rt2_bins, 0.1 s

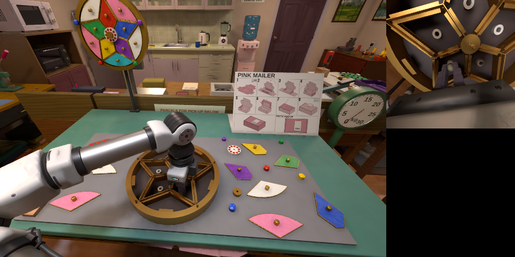R 564 60 902, 0 0 -100, 99 -14 0, 12. Base. Head 4 35. Camera 258 6 1342, 82 6 -57, 7 -100 0

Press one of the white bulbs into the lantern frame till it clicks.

0 128 128 124 128 128 128 255 128 128 128 128 128
